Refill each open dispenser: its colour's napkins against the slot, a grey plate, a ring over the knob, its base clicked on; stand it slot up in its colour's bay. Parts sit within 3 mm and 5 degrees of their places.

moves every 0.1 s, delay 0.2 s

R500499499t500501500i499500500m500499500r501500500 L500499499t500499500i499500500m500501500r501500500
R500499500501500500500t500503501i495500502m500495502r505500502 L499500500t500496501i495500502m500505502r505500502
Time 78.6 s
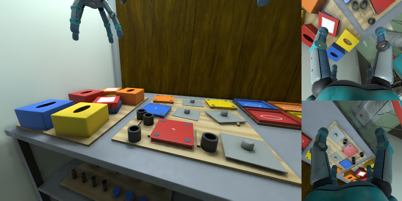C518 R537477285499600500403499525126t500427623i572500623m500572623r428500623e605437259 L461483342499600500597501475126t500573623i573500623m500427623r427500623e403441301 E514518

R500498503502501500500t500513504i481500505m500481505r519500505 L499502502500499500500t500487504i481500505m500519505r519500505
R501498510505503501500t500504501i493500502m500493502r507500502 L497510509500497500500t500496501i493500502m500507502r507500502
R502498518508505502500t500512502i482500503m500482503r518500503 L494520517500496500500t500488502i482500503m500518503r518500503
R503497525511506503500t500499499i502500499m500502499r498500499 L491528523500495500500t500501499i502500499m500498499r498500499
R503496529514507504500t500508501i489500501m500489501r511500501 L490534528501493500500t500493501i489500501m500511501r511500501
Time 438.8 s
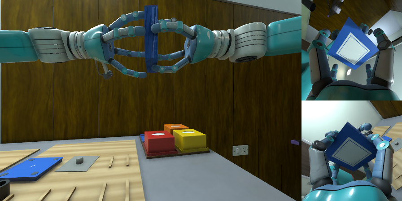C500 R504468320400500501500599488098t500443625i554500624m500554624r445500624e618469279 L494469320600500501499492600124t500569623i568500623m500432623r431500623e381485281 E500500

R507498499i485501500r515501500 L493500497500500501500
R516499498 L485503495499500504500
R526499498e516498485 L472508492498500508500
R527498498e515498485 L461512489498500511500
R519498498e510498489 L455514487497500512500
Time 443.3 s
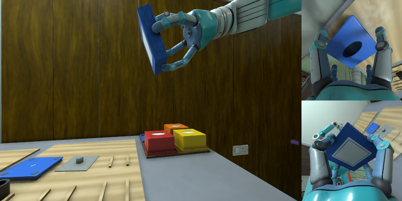C500 R504469316406533500533594489097t500444625i554500624m500554624r445500624e614447274 L324538277500600500471500596126t500573623i572500623m500427623r427500623e357457219 E500500

Ri485501500m501483500r515501500 L502508498500500501500
Ri485501500m501483500r515501500 L501511498
Ri485501500m501482500r515501500 L501511499
Ri485501500m501482500r515502500 L500508499
Ri485502500m501483500r514502500 L500504499
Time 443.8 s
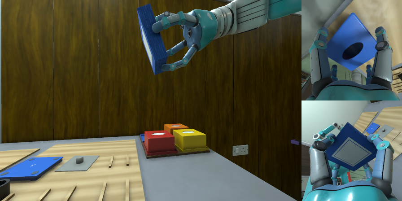C500 R504469316406533500533594489097t500444625i554500624m500554624r445500624e614447274 L324542277499600500471500596126t500573623i572500623m500427623r427500623e357458219 E500500

Ri485502500m501483500r515502500 L500502500
Ri485502500m501483500r515502500
Ri485502500m501482500r515502500
Ri485502500m501482500r514502500 L500498499t500495500i496500500m500505500r504500500
Ri485502500m501482500r514502500 Lt500488500i488500500m500512500r512500500
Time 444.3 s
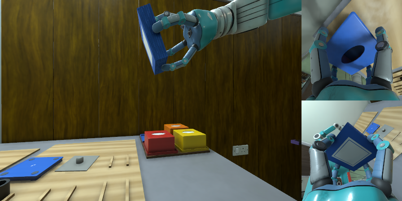C500 R504469316406533500533594489097t500444625i554500624m500554624r445500624e614447274 L324545277499600500471500596126t500573623i572500623m500427623r427500623e356459220 E500500

Ri485502500m501483500r515502500 Li488500500
Ri485502500m501483500r515502500 Lt500491499i491500499m500509499r509500499
Ri485502500m502483500r515502500 Lt500494502i490500503m500513503r511500503
Ri485502500m502482500r514502500 Lt500483504i473500503m500530504r528500504
Ri485502500m502482500r514502500 Lt500473503i460500500m500544501r542500501
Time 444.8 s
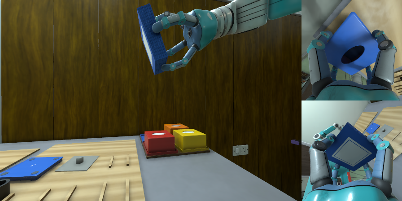C500 R504469316406533500533594489097t500444625i554500624m500554624r445500624e614447274 L324545277499600500471500596117t500565623i563500623m500434623r435500623e357459220 E500500

Ri485502500m502483500r515502500 Lt500472503
Ri485502500m502483500r515502500 Li461500499
Ri485502500m502483500r515502500
Ri485502500m502482500r514502500
Ri485502500m502482500r514502500
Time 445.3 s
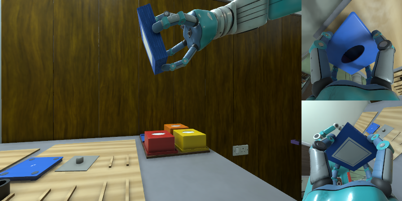C500 R504469316406533500533594489097t500444625i554500624m500554624r445500624e614447274 L324544277499600500471500596115t500564624i561500624m500436624r437500624e357459220 E500500

Ri485502500m502482500r514502500 L500495499
Ri485502500m502483500r515502500 L501489499
Ri485502500m502483500r515502500 L503476500500501499500
Ri485502500m502483500r515502500 L506466501500501498500
Ri485502500m502482500r514502500 L516463504500501494500e502494492
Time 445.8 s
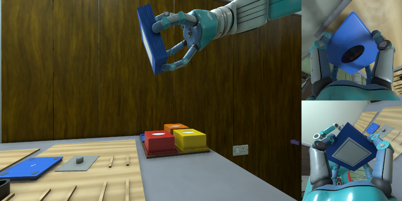C500 R504469316406533500533594489097t500444625i554500624m500554624r445500624e614447274 L324543277499600500471500596115t500564624i561500625m500436624r437500624e357458219 E500500

Ri485502500m502482500r514502500 L527466508500501489500
Ri485502500m502482500r514502500 L537472511500502485500
Ri485502500m502483500r515502500 L543479512500503482500
Ri485502500m502483500r515502500 L546482514501503481500
Ri485502500m502483500r515502500 L546483514501503482500
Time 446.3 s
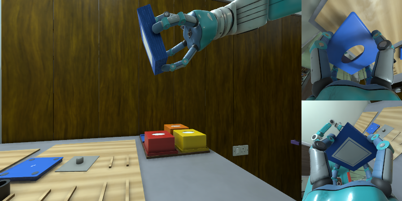C500 R504469316406533500533594489097t500444625i554500624m500554624r445500624e614447274 L336526280514599500473504596115t500564624i561500625m500436624r437500625e358455216 E500500

Ri485502500m502482500r514502500 L547483513501503482500
Ri485502500m502482500r514502500 L546483513502502481500
Ri485502500m502482500r514502500 L545483513502502481500
Ri485502500m502482500r515502500 L546483514502502481500
Ri485502500m502483500r515502500 L547484514502502482500
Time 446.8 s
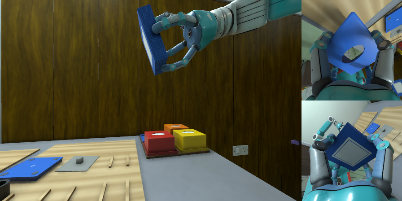C500 R504469316406533500533594489097t500444625i554500624m500554624r445500624e614447274 L362517288548588500481510598115t500564624i561500625m500436624r437500625e357457219 E500500

Ri485502500m502483500r514502500 L546484513502502482500
Ri485502500m502482500r514502500 L546483513502502481500
Ri485502500m502482500r514502500 L546483513503502481500
Ri485502500m502482500r514502500 L546484513503502482500
Ri485502500m502482500r514502500 L546484514502501482500
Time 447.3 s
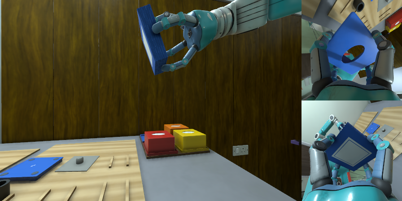C500 R504469316406533500533594489097t500444625i554500624m500554624r445500624e614447274 L389508296575566501489512599115t500564624i561500625m500436624r437500625e356461224 E500500

Ri485502500m502482500r514502500 L546483514502501481500i462500499m499543499
Ri485502500m502483500r515502500 L546483513503501481500
Ri485502500m502483500r515502500 L546484513503501482500e501510520
Ri485502500m502482500r514502500 L547484513503501482500m499543499e502512523
Ri485502500m502482500r514502500 L547484513503500482500m499543499e502517523
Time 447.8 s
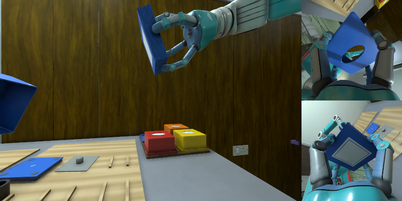C500 R504469316406533500533594489097t500444625i554500624m500554624r445500624e614447274 L418498305595533501496510599115t500564624i561500625m500436624r437500625e355468235 E500500

Ri485502500m502482500r514502500 L546485513503500481500m499543499
Ri485502500m502482500r514502500 L546484513503500481500m499543499
Ri485502500m502482500r514502500 L547484513503500482500m499543499
Ri485502500m502482500r514502500 L547484513503500482500m499544499
Ri485502500m502482500r514502500 L547484513503499482500m499544499
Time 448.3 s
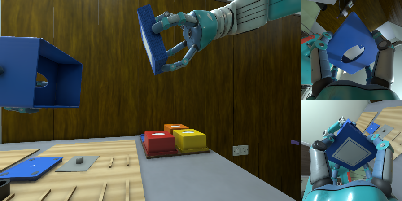C500 R504469316406533500533594489097t500444625i554500624m500554624r445500624e614447274 L441490312600502501499506600115t500564624i561500625m500436624r437500625e357477247 E500500

Ri485502500m502482500r514502500 L548483512502499484500m499544499
Ri485502500m502482500r514502500 L548483510502499486500m498544499
Ri485502500m502482500r514502500 L544483507502499490500m498544499e525522530
Ri485502500m502482500r514502500 L537486504501500494500m498544499e522513524
Ri485502500m502482500r514502500 L524490501501500497500m498544499e514506515
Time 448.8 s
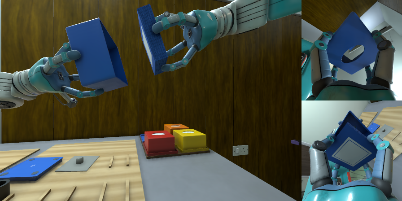C500 R504469316406533500533594489097t500444625i554500624m500554624r445500624e614447274 L468481319596470501500501600115t500564624i561500625m500436624r437500625e367495266 E500500

Ri485502500m502482500r514502500 L512495499m498544499
Ri485502500m502482500r514502500 Lm498544499
Ri485502500m502482500r514502500 Lm498544499
Ri485502500m502482500r514502500 L500498499m498544499
Ri485502500m502482500r514502500 L500498499i463500499m498544499
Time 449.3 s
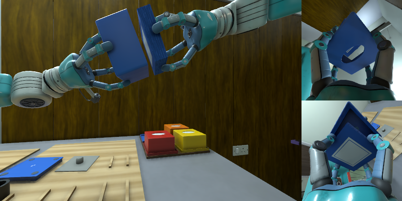C500 R504469316406533500533594489097t500444625i554500624m500554624r445500624e614447274 L479477320594465501499500600115t500564624i561500625m500436625r437500625e374499273 E500500

Ri485502500m502482500r514502500 Lm498544499
Ri485502500m502482500r514502500 Lm498544499
Ri485502500m502482500r514502500 Lm498544499
Ri485502500m502482500r514502500 Lm498544499
Rt500510500i481502499m502479499r518503499 Lm498544499
R499498500t500512500i478502498m502476498r522503499 Lm498544499
R498497502501500500500i477502498m502475498r522503499 Lm498544499
R495496505501500499500i479503499m502476498r520503499 Lm498544499
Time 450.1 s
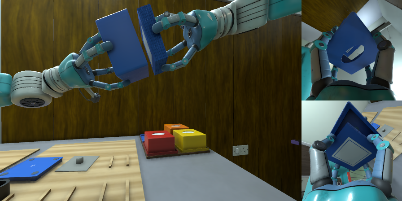C500 R504469316406533500533594489097t500444625i554500624m500554624r445500624e614447274 L479477320594465501499500600115t500564624i561500625m500436625r437500625e374498273 E500500

R493495507t500510500i482503499m502479499r518503499 Lm498544499
R491497506t500508501i484503500m502481500r516503500 Lm498544499
R489499504501500500500t500506501i485502500m502483500r514502500 Lm498544499
R490500502t500504500i487502500m502486500r511502500 Li463501499m498544499
R491501500i489502500m502487500r510502500 Li463501499m498544499
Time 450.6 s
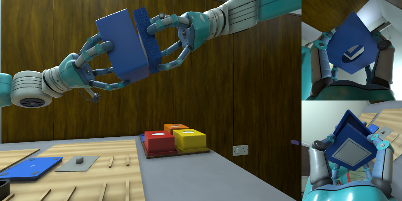C500 R501468319406534500534594490096t500444625i554500624m500554624r446500624e611446276 L479477320594465501499500600115t500564624i561500625m500436625r437500625e374498273 E500500

R494500499t500504500i489502500m502487500r509502500 Li463501499m498544499
R497500499t500503500i492502500m501490500r507502500 Li463501499m498544499
R499499499t500501500i497501500m500496500r503501500 Li463501499m498544499
Rt500499500i501500500m500501500r500500501 Li463501499m498544499
Rt500498500i502500500m500502500r498500500 Li463501499m498544499
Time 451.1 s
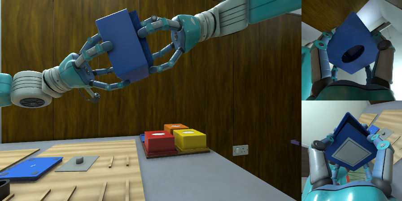C500 R497469320406534501534594491098t500443624i554500624m500554624r445500624e608446278 L479477320594465501499500600115t500564624i561500625m500436625r437500625e374498273 E500500

Rt500497500i502500500m500503500r497500500 Li463501499m498544499r541501500
Rt500496500i503500500m500503500r497500500 Li463501499m498544499r541501500
Rt500489499i512500500m500513500r488500500 Li463501499m498544499
Ri512500500 Li463501499m498544499r541501499
Li463501499m498544499r541501499
Li463501499m498544499r540501499
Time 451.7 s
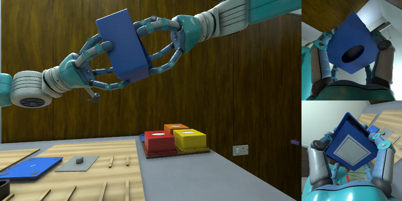C500 R497469320406534501534594491111t500437624i560500624m500561624r438500624e608446278 L479477320594465501499500600115t500565624i561500625m500436625r437500625e374498273 E500500

Li463501499m498544499r540501499
Li463501499m498544499r540501499
Li463501499m498544499r540501499
Li463501499m498544499r540501499
Li463501499m498544499r540501499
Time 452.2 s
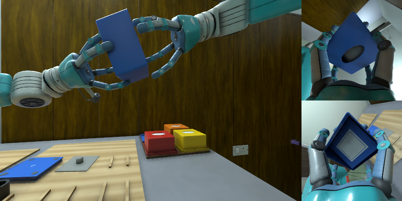C500 R497469320406534501533594491126t500430623i570500623m500570623r430500624e608446278 L479477320594465501499500600115t500565624i561500625m500436625r437500625e374498273 E500500

R501498499 Li463501499m498544499r540501499
Li463501499m498544499r540501499
R502498499 Li463501499m498544499r540501499
R502498499t500497500i503500500m500502500r497500500 Li463501499m498544499r540501499
Li463501499m498544499r540501499
Rt500498500m500502500 Li463501499m498544499r540501499
Li463501499m498544499r540501499
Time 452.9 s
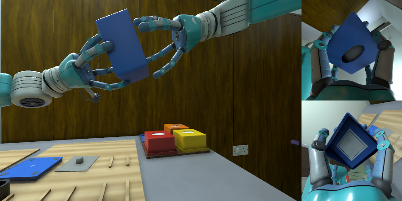C500 R498469320406534501533594491126t500428623i572500623m500572623r428500623e608446278 L479477320594465501499500600115t500565624i561500625m500436625r437500625e374498273 E500500

Li463501499m498544499r540501499
Li463501499m498544499r540501499
Li463501499m498544499r540501499
Li463501499m498544499r540501499
Li463501499m498544499r540501499
Li463501499m498544499r540501499
R499498498501500500500 Li463501499m498544499r540501499
R498499498503499500500 Lt500472502i463501499m498544499r540501499
R495500498506497500500 Li463501499m498544499r540501499
R492501499507497500500 Li463501499m498544499r540501499
R490501499504498500500 Li463501499m498544499r540501499
R490501499 Li463501499m498544499r540501499
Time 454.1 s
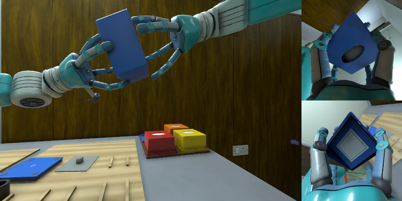C500 R496469320406534500534594497126t500427623i573500623m500573623r427500624e608447279 L479477320594465501499500600115t500564624i561500625m500436625r437500625e374498273 E500500

R493501499 Li463501499m498544499r540501499
R497500499 Li463501499m498544499r540501499
Li463501499m498545499r540501499
R499499499501500500500 Li463501499m498545499r540501499
Rt500509500i492500500m500491500r509500500 Li463501499m498545499r540501499
Rt500512500i488500500m500488500r512500500 Li463501499m498545498r540501499
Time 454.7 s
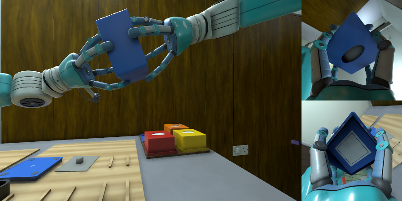C500 R493470320406534500534594500126t500427623i573500623m500573623r427500624e605448281 L479477320594465501499500600115t500564624i561500625m500436625r437500625e374498273 E500500

Rt500512500 Li463502499m498545498r540502499
Rt500504500i498500500m500499500r499500500 Li463502499m498545498r540502499
Rt500506503i485500504m500487504r514500504 Li463502499m498545498r540502499
Rt500517503i468500503m500469503r532500503 Li463502499m498545498r540502499
Rt500526502i457500500m500457499r545500500 Li463502499m498545498r540502499
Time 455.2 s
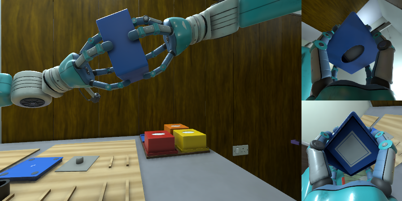C500 R492470320406534500534594500115t500437623i566500623m500565623r433500623e605448281 L479477320594465501499500600115t500564624i561500625m500436625r437500625e374498273 E500500

Li464502499m498545498r540502499
Ri458500499r543500499 Li464502499m498545498r540502499
Li464502499m498545498r540502499
Li464502499m498545498r540502499
Li464502499m498545498r540502499
Li464502499m498545498r540502499
Lt500486502i481501501m499523502r520501502
Lt500501500i500500501m500500501r500500501
Lt500502500i501500500m500499500r499500500
Lt500502500i502500500m500498500r498500500
Lt500503500i503500500m500498500r498500500
Lt500505500i506500500m500497500r496500500
Li507500499m500496499r495500499
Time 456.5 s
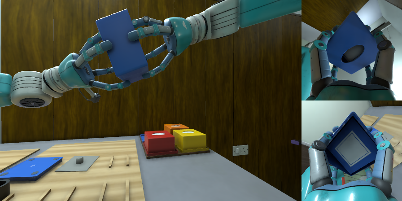C500 R493470320406534500534594500111t500438624i564500624m500562625r436500625e605448281 L479477320594465501499500600121t500568624i564500624m500433624r435500625e374498273 E500500

Lt500503499r496500499
Lm500497499r497500499
hold
L499499499i501500500r498500499
L496500499
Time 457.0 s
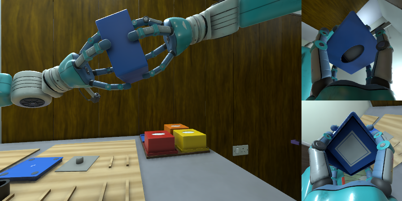C500 R493471320406534500534594500111t500438624i564500624m500562625r436500625e605448281 L479477320594465501499500600126t500573623i571500624m500429623r429500624e374498273 E500500

L491502499i501500500
L486504499
L486504499
L490502499
R501499499 L494501499t500491500i491500500m500508500r508500500
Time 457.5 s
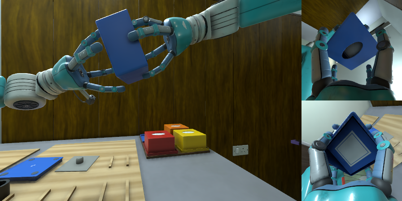C500 R493470320406534500534594500111t500438624i564500624m500562625r436500625e605448281 L475479320594465501499500600126t500573623i573500623m500428623r428500623e372498271 E500500

R502501499500500499500 L496501500500500502500t500488500i488500500m500512500r512500500
R504507500500499494500 L496505503500500506500t500488500m500511500r511500500
R506514501500498489500e491486497 L493509506500500511500t500491499i491500499m500510499r510500499
R508519502500498485500 L490513508500500514500t500493500i490500500m500511500r511500500
R509523503501498483500 L488516510500500517500t500495500i489500500m500511500r511500500
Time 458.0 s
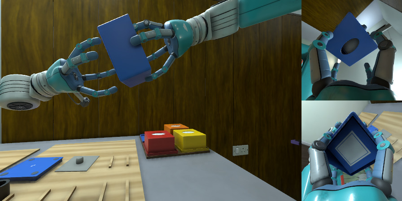C500 R494473320408540499540592501111t500438624i564500624m500562625r436500625e604447281 L472482322596471501499500600108t500561623i561500624m500439624r439500624e370496269 E500500

R510525504501497482500 L487517511500500519500t500495500i489500500m500512500r512500500
R511525504501497482500 L487517512499500519500t500494500i489500500m500511500r511500500
R510525503501497481500 L487517512499500519500t500493500i489500500m500511500r512500500
R510525503501497481500 L487517511500500519500t500492500i488500500m500512500r512500500
R510525503502497481500 L488517511500500519500t500492500i488500500m500512500r512500500
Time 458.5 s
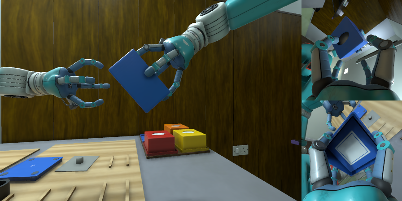C500 R500488322426567495567574504111t500438624i564500624m500562625r436500625e596439280 L465492328600504501499501600083t500551623i546500624m500455623r455500623e369483269 E500500

R510526504502498482500i457501499m499459498r543501499e475490501 L488517512500500519500t500492500i488500500m500512500r512500500
R509526503502498482500 L488517511500500518500t500488500i494500500m500506500r506500500
R509525503502497481500 L488517511500499518500t500488500i494500500m500506500r505500500
R509525503503497481500 L489518511500499519500t500488500i496500500
R510526503503497482500 L489518511500500519500t500495499i488500497m500511497r511500497
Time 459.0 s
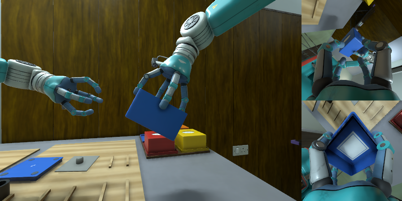C500 R506506325458591495590542511111t500438624i564500624m500562625r436500625e580434281 L457505336591541501499501600052t500535623i531500624m500470623r470500623e373473272 E500500

R510527503503497482500 L488517512500500519500t500497500i498500500m500501500r501500500
R509529503503497482500 L488517512500500519500t500494498i491500497m500508497r509500497e515486511
R508533502503498484500 L489518511500500519500t500498500i503500501m500496501r496500501e516486511
R506537502503498487500 L489518511500500519500r497500501
R504538501502499491500 L489518512500499519500
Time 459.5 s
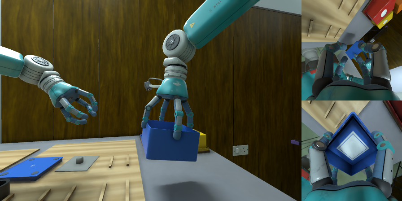C500 R512521327488599498598512517111t500438624i564500624m500562625r436500625e568434283 L450515342573568501499501600037t500527622i523500622m500477622r477500622e379467277 E500500

R502536500e485516508 L489518512500499519500
R501533500 L489518511499500519500
R500529499500499500500 L489518511500500519500i501500500
R500522499 L489518511500500519500
R500512499 L489518511500500519500
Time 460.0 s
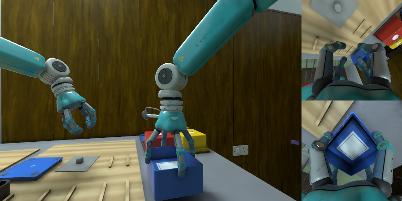C500 R514541328499600500598501519111t500438624i564500624m500562625r436500625e557443287 L443526349544590500498501600042t500528623i527500623m500472623r473500623e389463283 E500500

R500504499 L489520511500499518500
L489524511500499518500
L490529510500500516500
L493532508500500513500
L495527505500500509500
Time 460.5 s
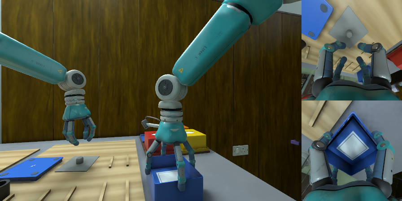C500 R513547328499600500598501519111t500438624i564500624m500562625r436500625e556447290 L436539355511599500497500600042t500528623i528500623m500472623r473500623e401463291 E500500

Ri457501499m499459498r543501499 L498516502
Ri457501499m499459498r543501499 L500507500
Ri457501499m499459498r543501499 L500501499
Ri457501499m499459498r543501499
Ri457501499m499459498r543501499
